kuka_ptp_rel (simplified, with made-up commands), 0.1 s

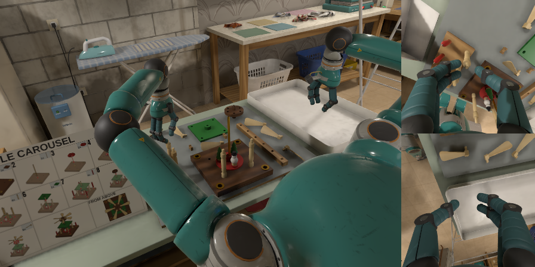R joints 131 121 -71 127 -68 104 -126, 354 -405 202, 13 -8 -99, 95 -29 14, 32, tips 0 -25 145, 12 24 146, -12 24 147. L joints 140 46 -93 67 -66 91 -22, 606 82 164, 1 0 -100, 33 -94 1, 24, tips 0 21 145, 12 -20 147, -12 -20 146. Torso joints 345. Base. Camera -108 403 671, 70 -45 -55, -58 -81 -8

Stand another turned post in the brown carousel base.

R: GRIP(32.7)
L: PTP_REL {A1 -0.11, A2 0.16, A3 -0.02, A4 0.31, A5 -0.07, A6 -0.17, A7 0.10}
L: GRIP(24.7)
